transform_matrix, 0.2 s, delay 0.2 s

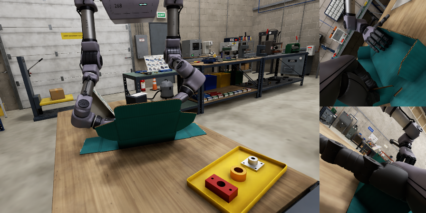R 294 -85 -1, 0 46 -89, -11 88 45, 59, tips 123 11 37, 24 86 125, 5 84 124, -14 85 122, -36 86 110. L 365 131 73, 31 -7 -95, -8 99 -10, 0, tips 14 -38 124, 21 -49 125, 5 -51 124, -11 -52 121, -28 -49 109. Base. Camera 1075 19 378, -95 8 -30, 11 99 -7
right matrix: -0.994 -0.112 -0.001 0.294 -0.100 0.885 0.455 -0.085 -0.051 0.452 -0.890 -0.001; gripper: 0.059; thumb: 0.123 0.011 0.037; index: 0.024 0.086 0.125; middle: 0.005 0.084 0.124; ring: -0.014 0.085 0.122; little: -0.036 0.086 0.110
left matrix: -0.949 -0.076 0.307 0.365 -0.102 0.992 -0.070 0.131 -0.299 -0.098 -0.949 0.073; gripper: 0.000; thumb: 0.014 -0.038 0.124; index: 0.021 -0.049 0.125; middle: 0.005 -0.051 0.124; ring: -0.011 -0.052 0.121; little: -0.028 -0.049 0.109
base: 0.000 0.000 0.000

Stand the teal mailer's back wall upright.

right matrix: -0.994 -0.113 0.009 0.287 -0.096 0.882 0.461 -0.084 -0.060 0.457 -0.887 -0.009; gripper: 0.057; thumb: 0.124 0.012 0.038; middle: 0.005 0.081 0.125; ring: -0.014 0.086 0.121
left matrix: -0.817 -0.048 0.574 0.343 -0.090 0.995 -0.045 0.130 -0.569 -0.089 -0.817 0.059; gripper: 0.001; thumb: 0.020 -0.069 0.108; index: 0.019 -0.028 0.114; middle: 0.005 -0.044 0.120; ring: -0.011 -0.047 0.119
